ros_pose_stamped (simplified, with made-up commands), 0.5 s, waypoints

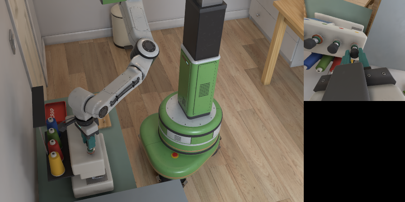R 625 514 1014, 0 0 -100, -34 94 0, 27. Base. Camera 709 1486 2128, -24 -69 -69, -94 33 0
pose: {position: {x: 0.6246, y: 0.5141, z: 1.0144}, orientation: {x: -0.171, y: 0.985, z: 0.000, w: 0.000}}
gripper: {position: 0.0270}
base: {forward: 0.0000, left: 0.0000, turn_left: 0.000}

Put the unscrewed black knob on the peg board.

pose: {position: {x: 0.6245, y: 0.5143, z: 1.0174}, orientation: {x: -0.168, y: 0.986, z: 0.001, w: 0.000}}
gripper: {position: 0.0404}
base: {forward: 0.0004, left: -0.0001, turn_left: 0.000}
